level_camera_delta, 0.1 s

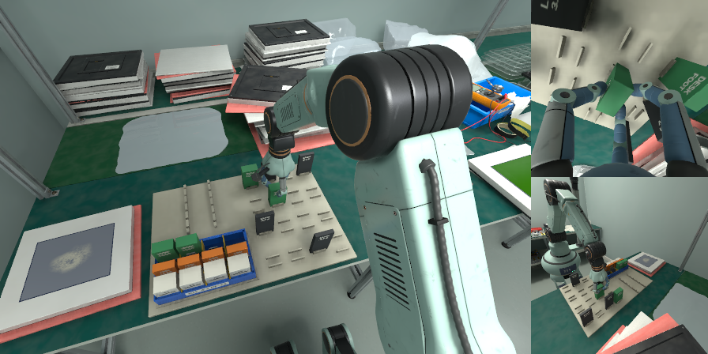R 36 598 480, -1 100 -1, -27 0 96, 34, tips 0 -29 147, 20 13 146, -19 12 146. Base. Camera 1437, 0 75 66, 100 0 0

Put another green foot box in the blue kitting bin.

R500491500497500499484t500508497i496496498m505494497 B500500500
